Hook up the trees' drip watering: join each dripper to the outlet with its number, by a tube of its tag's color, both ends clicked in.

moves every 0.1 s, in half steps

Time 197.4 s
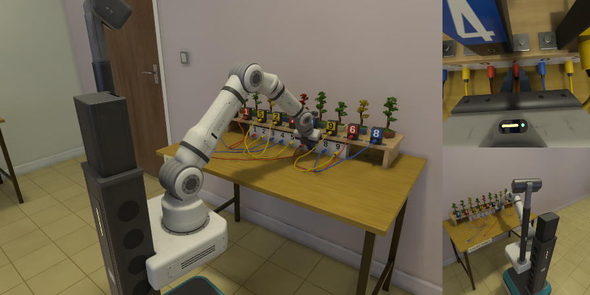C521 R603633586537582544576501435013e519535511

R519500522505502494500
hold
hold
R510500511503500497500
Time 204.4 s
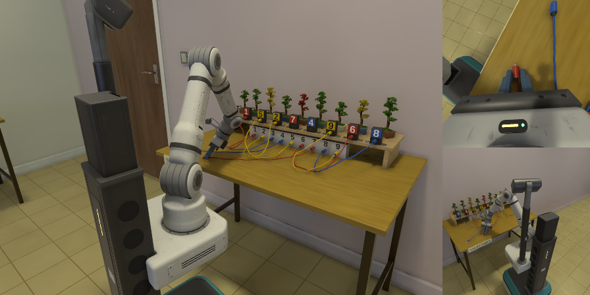C521 R476637583444582512520500598014e484521517

hold
hold
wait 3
R500488500
R502472501500504500500
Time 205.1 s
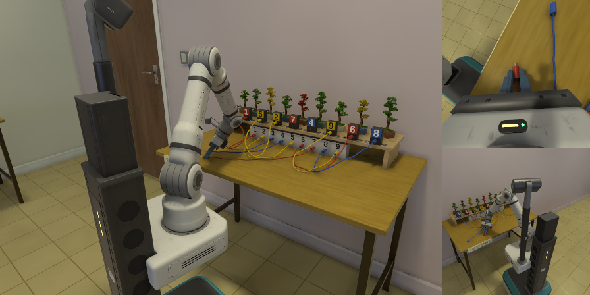C521 R476636583444582512520500598013e484521517

R513450501500512500500
R525438503500522500500
R542446504500530500500
R557466506500536500500
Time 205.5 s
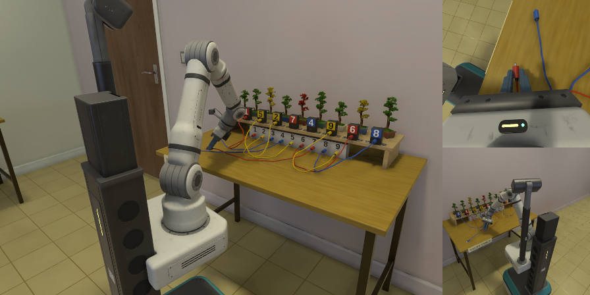C521 R482626584446582521536500593013e483517509

R565480507499540502500
R567482508500540500500
R567482508500540500500
R567484508500540500500
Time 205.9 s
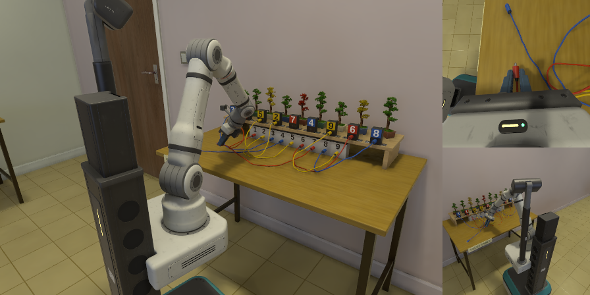C521 R495622586454581535560500580013e485515504

R567484508500542500500
R567482508501542498500
R567482508501540498500
R566484510500540500500
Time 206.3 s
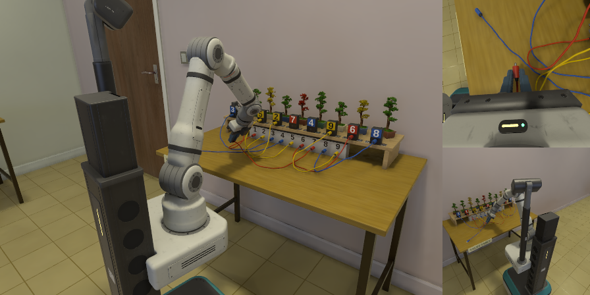C521 R509619587465581547580500560013e486514500

R567484508500540500500
R567484508500540500500
R567482508501540498500
R566482510500540500500
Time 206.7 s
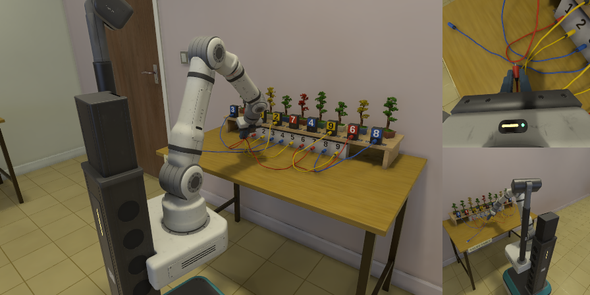C521 R522615589479581554594500535013e488513498

R567482508500540500500
R567484506498540499500
R567484508499540497500
R567482508501542498500
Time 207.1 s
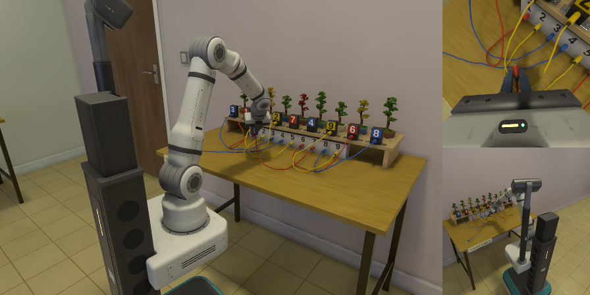C521 R535612591495582558600500508013e488513497

R567484508500542500500
R567484508500540500500
R567484508501540498500
R567484508501540498500
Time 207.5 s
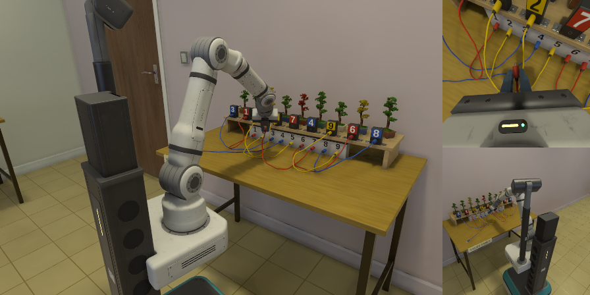C521 R549609592512581557598500479013e490514497

R568486509500540500500
R569490512500540500500
R571496512498542499500
R569500513499542497500
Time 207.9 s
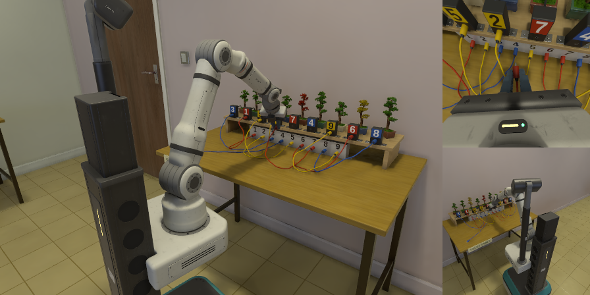C521 R563607595527582551588500453013e493516501

R567508517501538498500
R561512516500534500500
R546514514500526500500
R531510510500518500500
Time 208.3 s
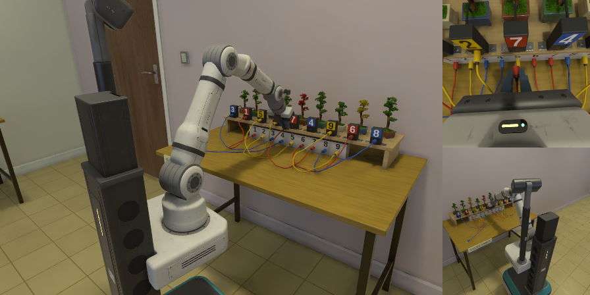C521 R574610598537581544577500436013e498520507

R514506504
hold
hold
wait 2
R507500510
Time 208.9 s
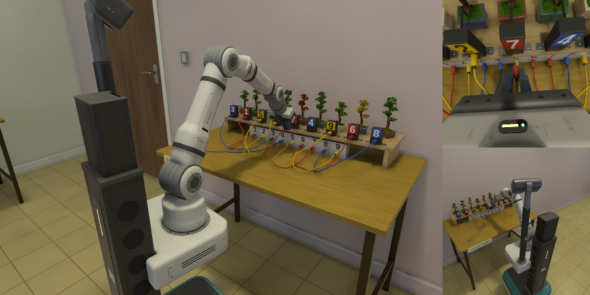C521 R575610598538581544575500434013e499521508

R516500518501502498500
R522500525
R521498522
R518498519
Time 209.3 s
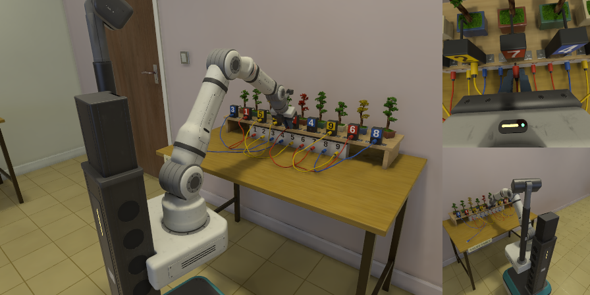C521 R578610603539581544575500434013e501524512

R515500516
R512498512503500499500
R515498516
R516500518
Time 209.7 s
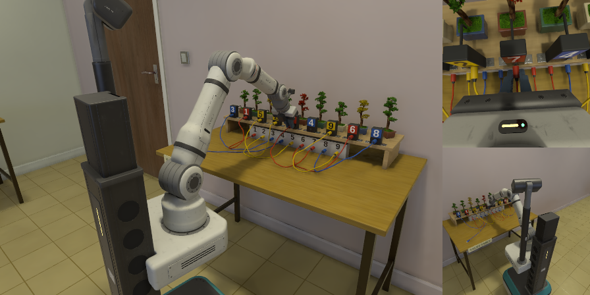C521 R580610604538582543575500434013e503526513

R517500521504500495500
R521500522
R522500525
hold
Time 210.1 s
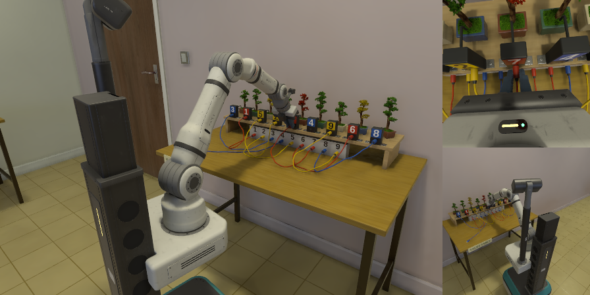C521 R580610605538582543575500434013e503527514

R518500519
hold
hold
R512500512
R506500507504500495500
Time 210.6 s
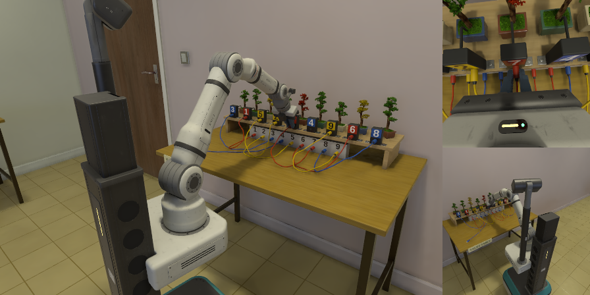C521 R581610605538582543575500434013e503527514

R501500503503500497500
R498500499
hold
hold
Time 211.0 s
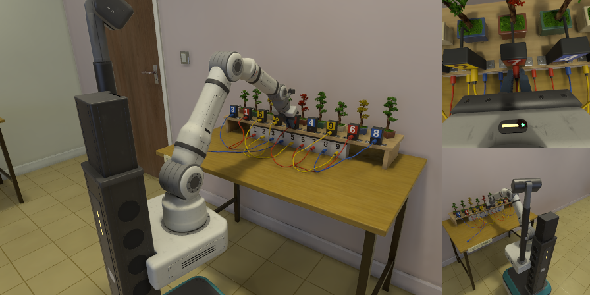C521 R581610605539581544575500434013e503526513

R498500499500500500513
hold
hold
hold
hold
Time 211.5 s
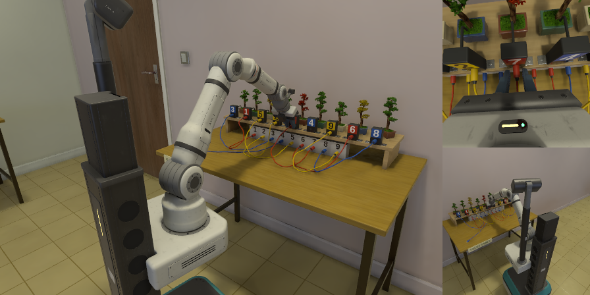C521 R580610605539581544575500434026e503526513

hold
R499498497
R496490494
R488478488500498500500
R473464477500492500500
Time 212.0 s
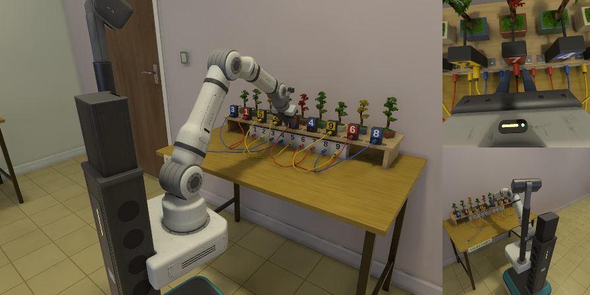C521 R579607603539581544576500435026e501524512

R456460467500484500500
R434472461500474500500
R417490465499466502500
R406506475499462502500
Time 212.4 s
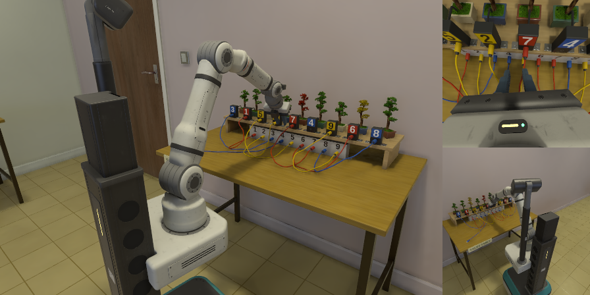C521 R565603596530581551586500450026e494517503

R402510489499460502500
R399512500500460500500
R401512506500458500500
R399514509499458502500
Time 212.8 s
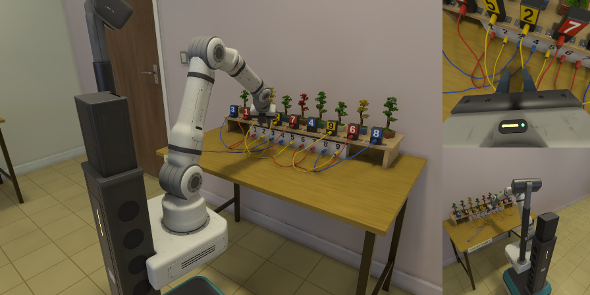C521 R545605596515581557597499476026e488513498

R401514510499460502500
R400514512500460500500
R398514511500460500500
R400512512499460502500
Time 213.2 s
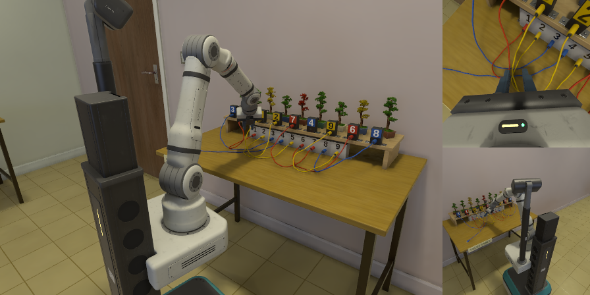C521 R525608598499581558600499503026e483512497

R401512510499460502500
R401514510500460500500
R398514511500460500500
R400514512499460502500
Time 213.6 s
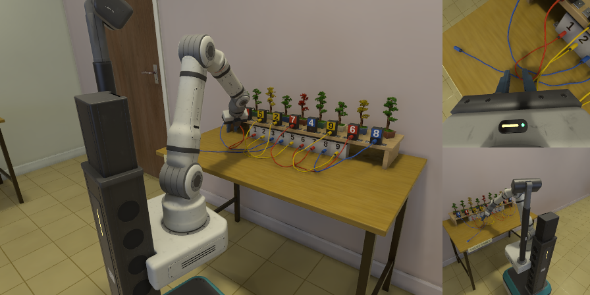C521 R505611600483581556595499530026e480512498

R401514510499460502500
R401514510500458500500
R401512510500460500500
R400512512500460500500
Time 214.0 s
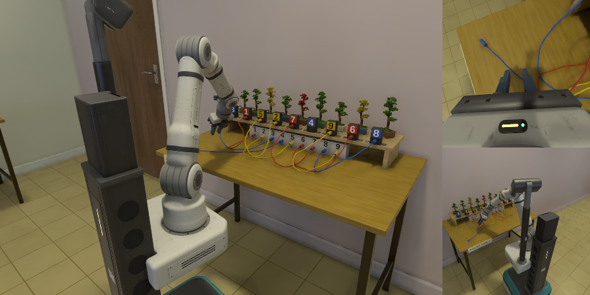C521 R485614602469582548583499555026e477512502

R401512510499460502500
R401514510499460502500
R401514510499460502500
R402514513500460500500
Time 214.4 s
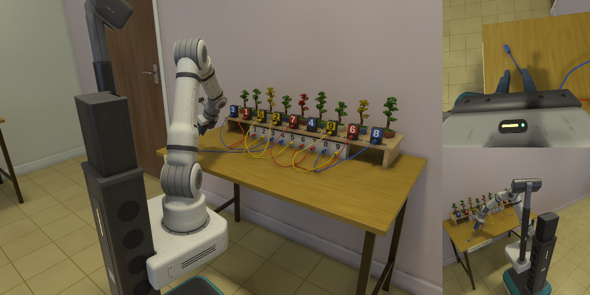C521 R465617604456582537565500576026e474514508

R404514514500460500500
R408512518502460501500
R417512524502462501500
R441514537500464500500
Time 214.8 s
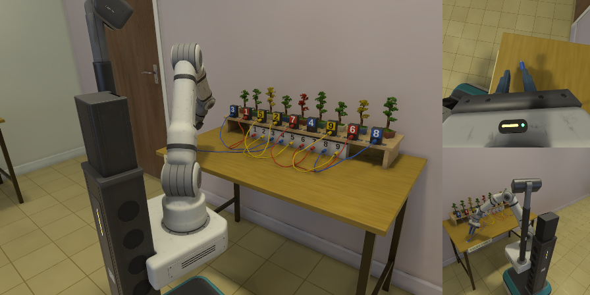C521 R447619609448582525542499591026e469518516

R466518546499468502500
R487522538499476502500
R495522520500486500500
R499512506
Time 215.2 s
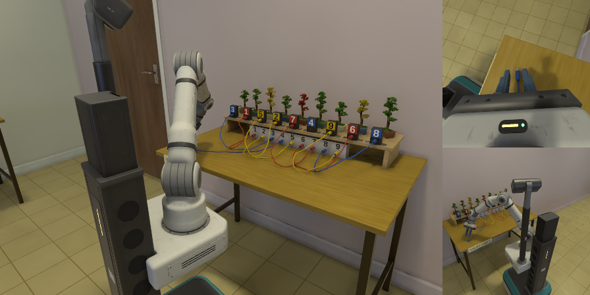C521 R444624615445582516528500596026e469525527

R500506500500498500500
hold
hold
hold
R502506501
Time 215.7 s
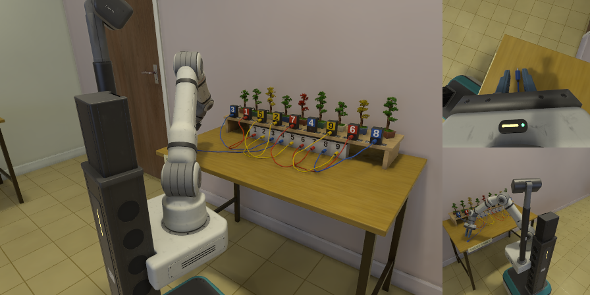C521 R444624615445582516527500596026e469526527

R502516501500502500500
R502534501500504500500
R502546501502504501500
R502548501
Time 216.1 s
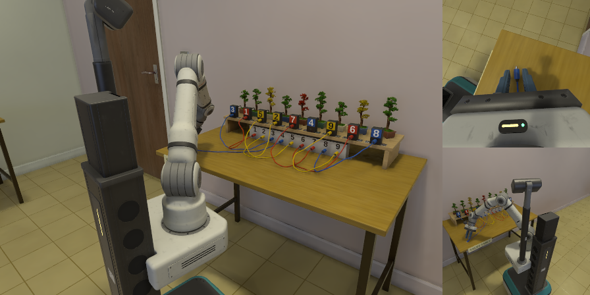C521 R444631615445582517529500596026e470528530

R500542500500502500500
R500530500
R500524500
R500514500
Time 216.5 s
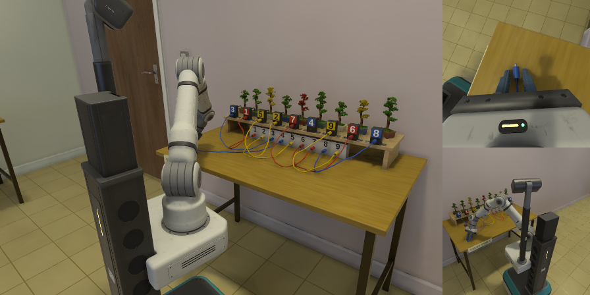C521 R444637615445582517530500595026e470530533

R500504500
hold
R500498500500500500474
hold
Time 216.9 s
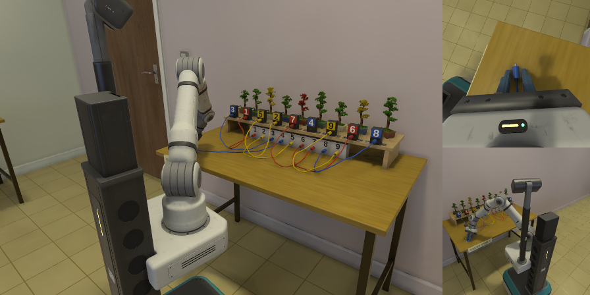C521 R444637615445582517530500595019e470530533

hold
hold
hold
hold
R500486500
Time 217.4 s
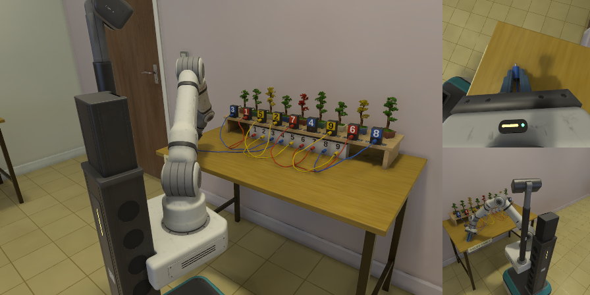C521 R444637615445582517530500595013e470530533

R503470499500504500500
R518446495500510500500
R538436489500518500500
R572444482500528500500
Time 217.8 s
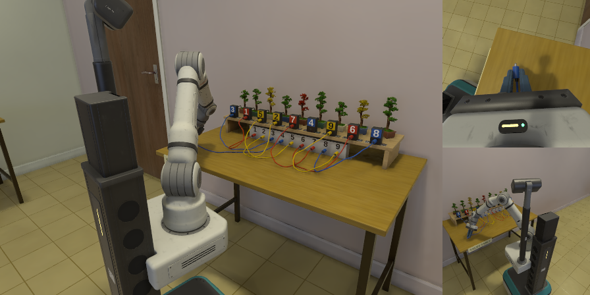C521 R449627614447582522538500592013e471526527

R597462476500536500500
R612476472500542500500
R614478471500542500500
R613478470500542500500
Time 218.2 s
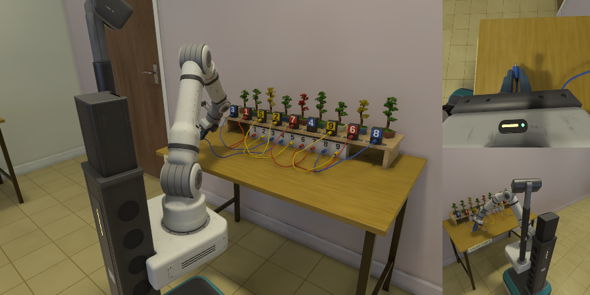C521 R471621608455581537563500578013e477519516

R614478472498540499500
R612476472498542499500
R614476472499542497500
R613478470501542498500
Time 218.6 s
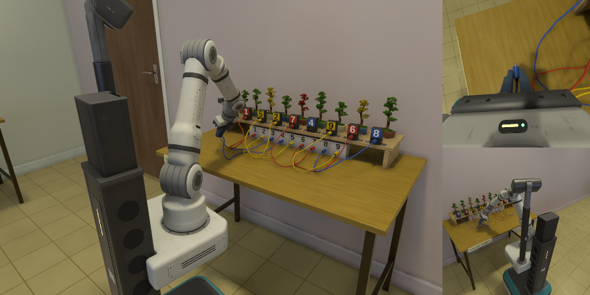C521 R494617603467582548582500557013e481515507

R614478472501542498500
R614478472500542500500
R614476472500542500500
R614478472500542500500
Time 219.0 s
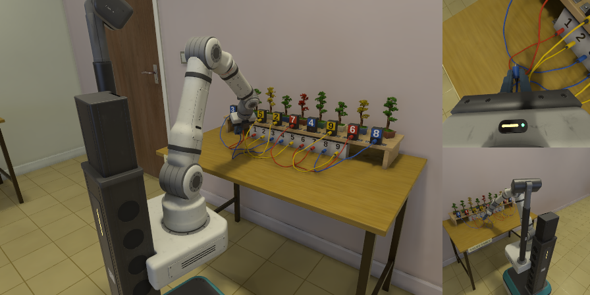C521 R517612597482581556595500531013e485513500

R614476472498542499500
R614478472498542499500
R614476471499542497500
R613478470501542498500
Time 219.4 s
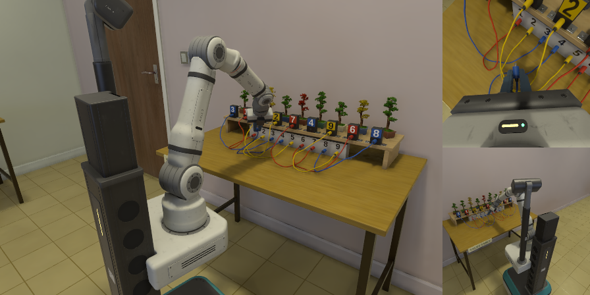C521 R540608591499582558600500502013e488513496

R614476472501542498500
R614478472500542500500
R614478472500542500500
R614478471500542500500
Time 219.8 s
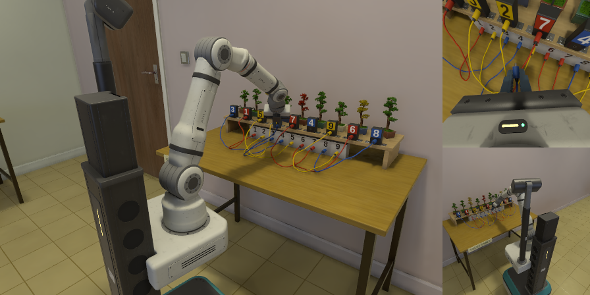C521 R563603586515581556596501473013e493514495

R614480472499542497500
R609488477499542497500
R602502483499542497500
R588526494500538500500
